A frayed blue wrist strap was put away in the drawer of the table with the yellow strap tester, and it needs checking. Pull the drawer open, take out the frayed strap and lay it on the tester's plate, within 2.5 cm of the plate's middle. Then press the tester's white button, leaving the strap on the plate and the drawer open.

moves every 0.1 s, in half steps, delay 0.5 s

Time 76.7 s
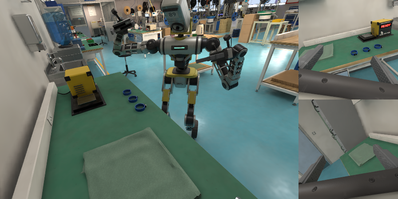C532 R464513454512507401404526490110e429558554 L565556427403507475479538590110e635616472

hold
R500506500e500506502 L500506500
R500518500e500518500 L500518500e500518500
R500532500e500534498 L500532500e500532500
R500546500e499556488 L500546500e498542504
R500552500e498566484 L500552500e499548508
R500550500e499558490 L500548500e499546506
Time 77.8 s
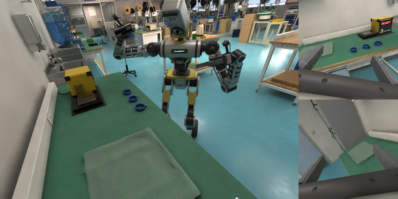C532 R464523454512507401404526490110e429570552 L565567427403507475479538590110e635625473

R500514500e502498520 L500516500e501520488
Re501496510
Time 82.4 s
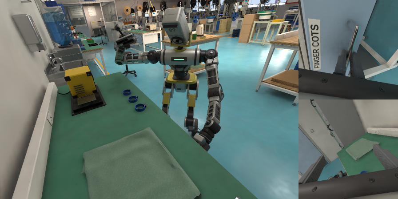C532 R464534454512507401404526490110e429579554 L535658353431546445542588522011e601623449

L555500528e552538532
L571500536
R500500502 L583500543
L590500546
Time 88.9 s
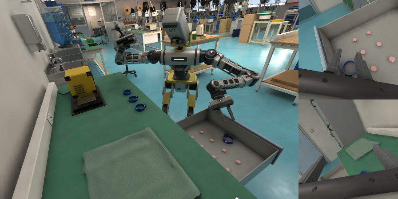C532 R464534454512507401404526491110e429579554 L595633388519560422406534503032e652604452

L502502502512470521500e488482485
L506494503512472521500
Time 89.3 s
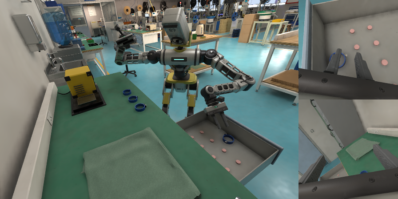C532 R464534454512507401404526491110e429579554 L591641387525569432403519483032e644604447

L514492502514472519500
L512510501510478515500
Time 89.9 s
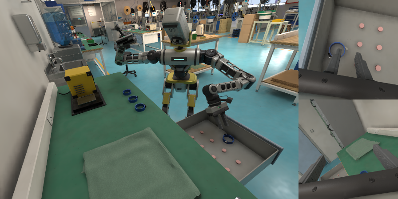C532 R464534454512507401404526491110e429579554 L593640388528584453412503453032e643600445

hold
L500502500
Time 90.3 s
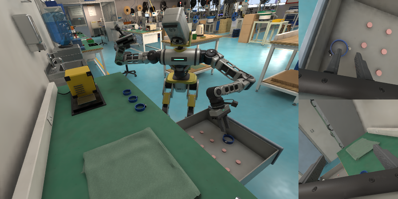C532 R464534454512507401404526490110e429579554 L595645387527587458416500446032e643602446

L507538489500480500500
L508548485500474500500
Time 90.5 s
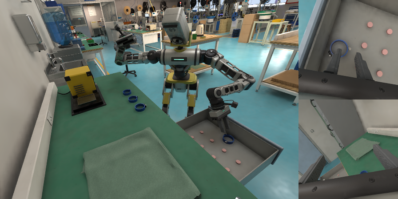C532 R464534454512507401404526490110e429579554 L595645387527587458416500446032e643602446

L508552485500480500500
L509550489500486500500
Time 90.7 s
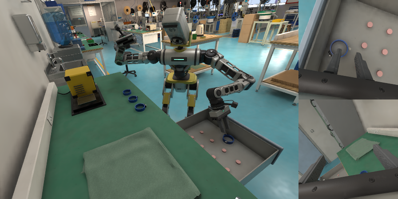C532 R464534455512507401404526491110e429579554 L595646387528587458417500445032e643603446

L509542491
L505532493
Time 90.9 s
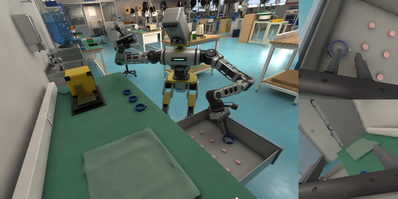C532 R464534454512507401404526491110e429579554 L596650386531587461421500439032e641604445

L504518496
hold
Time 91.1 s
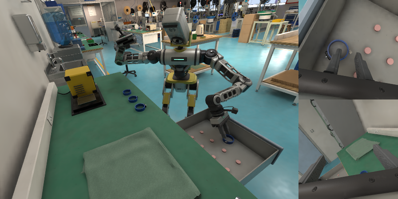C532 R464534454512507401404526491110e429579554 L597656384534587464427500432032e638607445

hold
L500498500500500500468
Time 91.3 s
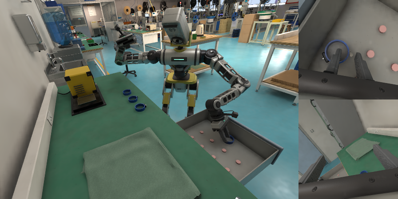C532 R464534454512507401404526491110e429579554 L598661383535587465429500430032e636608445

hold
L500500500
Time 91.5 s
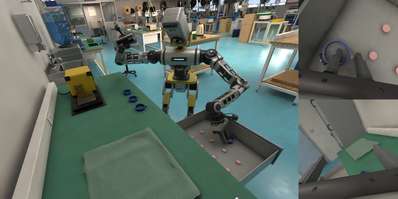C532 R464534454512507401404526491110e429579554 L598663382535587465429500430032e636609445

hold
hold
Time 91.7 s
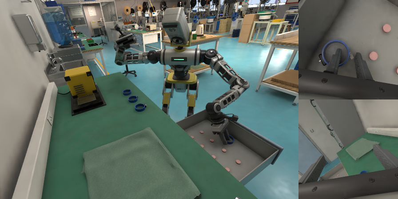C532 R464534454512507401404526491110e429579554 L598664382535587465429500430032e636609446

hold
L496476504
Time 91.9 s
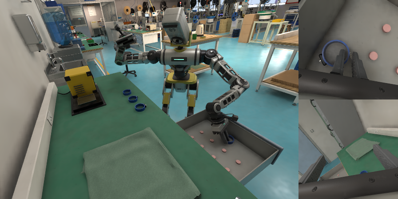C532 R464534454512507401404526490110e429579554 L598663382535587465429500430010e636609446

L489452509500502500500
L471436509500510500500
L454434505500520500500
L444452500500530500500
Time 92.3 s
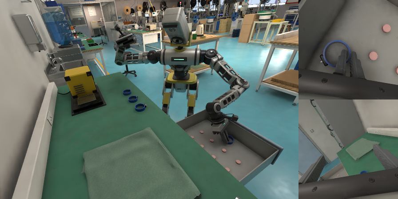C532 R464534454512507401404526490110e429579554 L598663382535587465429500430010e636609446

L439474495500534500500
L435478495500536500500
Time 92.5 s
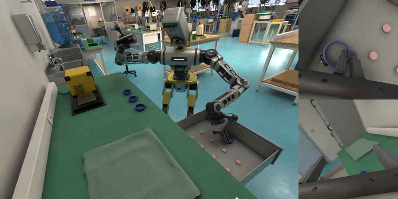C532 R464534454512507401404526490110e429579554 L598660383535587464428500430010e637607445

L431470498500538500500
L426458500500538500500
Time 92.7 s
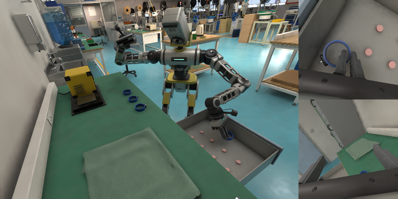C532 R464534454512507401404526490110e429579554 L594653384533587463425500434010e636605444

L422450503500538502500
L420440505500536502500
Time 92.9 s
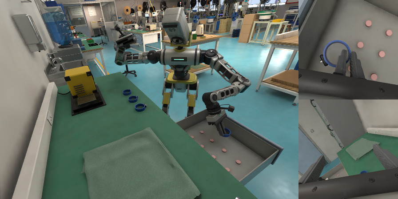C532 R464534454512507401404526490110e429579554 L587648384528587459417500444010e634604442

L418434505500536500500
L414432508500538500500
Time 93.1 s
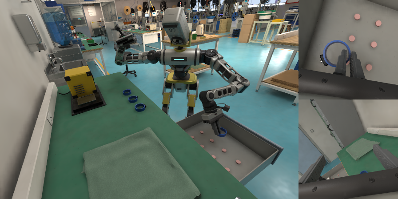C532 R464534454512507401404526491110e429579554 L580645383522587455410500456010e631603441

L414432508500538500500
L416430507500536500500
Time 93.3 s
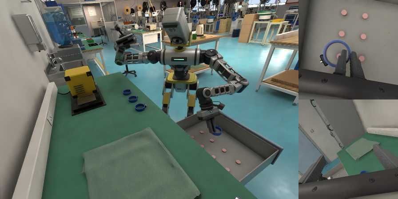C532 R464534454512507401404526491110e429579554 L571640384515587453405500470010e628601439

L416432507500536502500
L416438507498536502500
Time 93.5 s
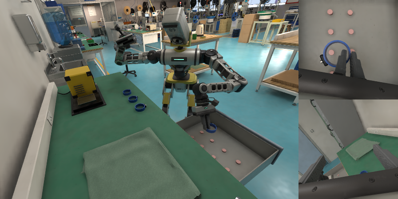C532 R464534454512507401404526491110e429579554 L562633384508587451401500483010e623598437

R502502498 L418444507498536500500
R507516489502498502500e501486512 L420450507500538500500
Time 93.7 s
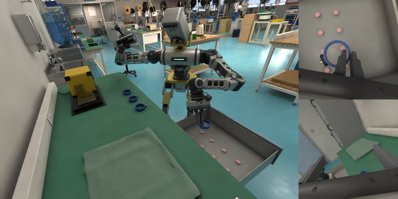C532 R464534454512507401404526491110e429579554 L553626385501587450400500498010e617594435

R516532480504498504500e508456535 L422456505500536500500
R521540471508498503500e519412558 L434468503500532500500
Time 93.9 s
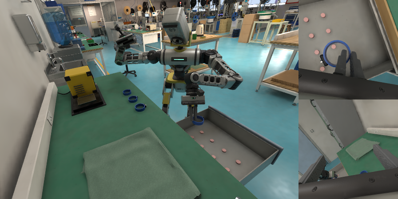C532 R464534454512507401404526491110e429579554 L544618386494587451401500512010e611590433

R524544467511496505500e528388549 L446476502500526502500
R528546463511496507496 L452480501498524502500
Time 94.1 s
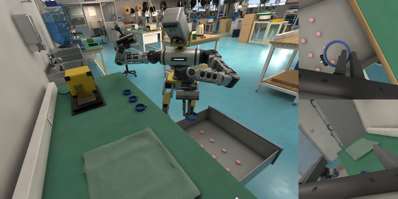C532 R464534454512507401404526491110e429579554 L534612387487587452403500526010e605586433

R531552454515496506500 L444482500498528500500
R538556445519494508492 L434482499500532500500
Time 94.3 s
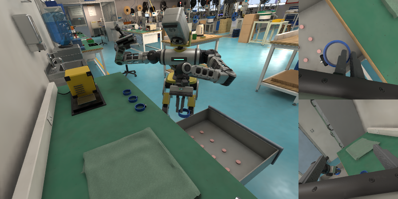C532 R465537453512508401404525490110e430575558 L525606388480587455408500540010e599583433

R545556437523492511500 L430484500500536502500
R545552433525492511497 L430486502500536502500
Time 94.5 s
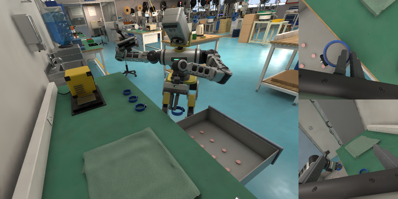C532 R467541449513512402403524490110e433562564 L518603388475587457413500550010e595581433

R540540441523494509500 L448502500498526500500
R530528458517496508500 L470524501498516500500
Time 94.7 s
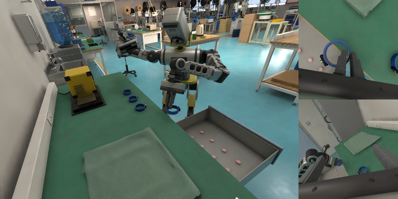C532 R470547445514517402403522490106e436551563 L513601388471587459419500558010e590579434

R517514476509498505500 L488526499
L496510500500502500500
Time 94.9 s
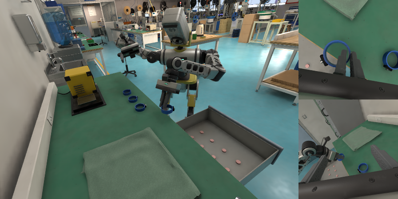C532 R475553439515525405402519489100e440538556 L505599388466587464427500568010e584576436

hold
hold
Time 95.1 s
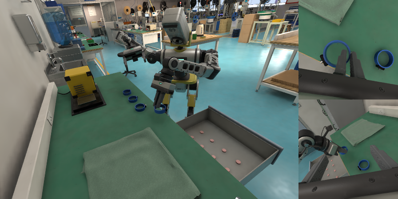C532 R480559431517535408402516488097e445529547 L498598388461587469437499577010e578574439

hold
hold
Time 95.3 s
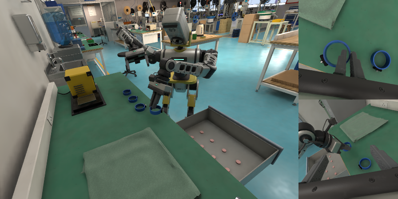C532 R482561427517541410402514488097e448526542 L495601388460587470440500580010e577575439

L500522498
L500544498
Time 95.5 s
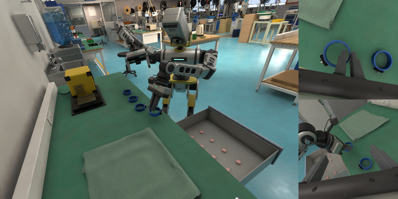C532 R483561427517541410402514488097e448525542 L495602389460587470441500580010e577575439

L500550498
L500538500500500500522
L500522500
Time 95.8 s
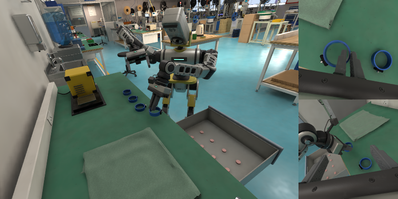C532 R483561427517541410402514488097e448526542 L495602389460587470441500580010e577575439

hold
hold
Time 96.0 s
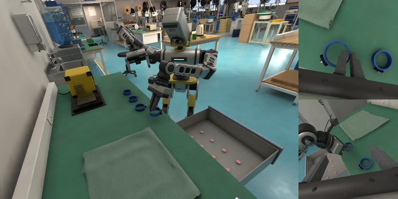C532 R483561427517541410402514488097e448526542 L495605388460587470440500580010e578578439

hold
hold
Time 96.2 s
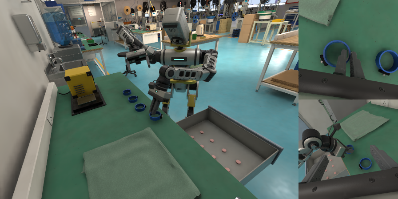C532 R483561427517541410402514488097e448526542 L495610388460587470440500580010e578581438

R490506517494496503488 L504476504
R478510537486494504500 L515452506
